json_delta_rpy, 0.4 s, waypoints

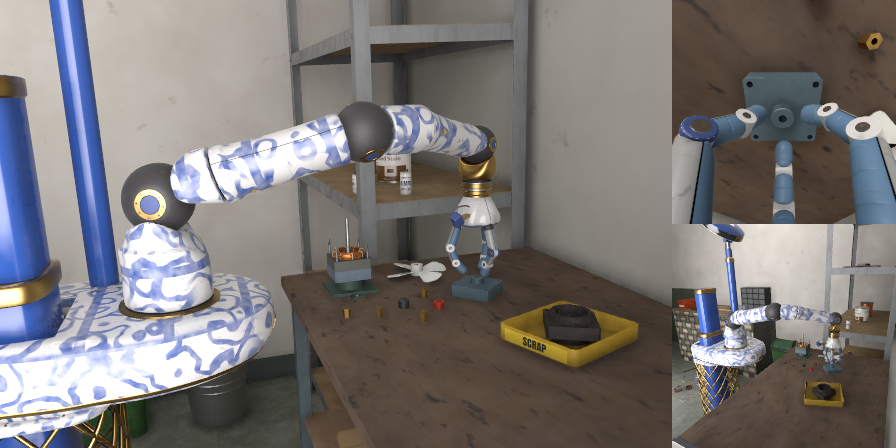R 664 121 58, -1 -1 -100, -15 99 -1, 37, tips 0 -26 147, 23 13 147, -23 13 147. Base. Camera 117 -959 420, 22 95 -21, 97 -24 -5

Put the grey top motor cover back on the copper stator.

{"arm": {"position": {"x": 0.6, "y": -0.5, "z": -18.0}, "rotation": {"roll": 0.0, "pitch": -0.4, "yaw": 0.0}, "thumb": {"thumb_x": 0.0, "thumb_y": 0.2, "thumb_z": 0.2}, "index": {"index_x": 0.4, "index_y": 0.1, "index_z": 0.1}, "middle": {"middle_x": 0.1, "middle_y": -0.3, "middle_z": 0.1}}}
